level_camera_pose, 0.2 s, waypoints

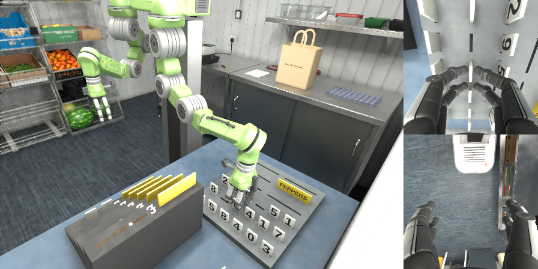R -463 515 1014, 0 100 0, 63 0 -78, 126, tips 18 -74 147, 18 74 147, -18 74 147, -18 -74 147. L 152 612 573, 0 100 0, 70 0 71, 10, tips 18 14 146, 18 -13 145, -18 -12 146, -18 13 145. Base. Camera 678, 2 52 85, 100 -4 0
R384629503500600500563500422126t500500500i500500500m500500500r500500500 L538653393500600500570500571010t500500500i500500500m500500500r500500500 B500500500

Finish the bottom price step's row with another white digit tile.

L538654393500600500570500571000t500491497i500513495m500513495r500487495
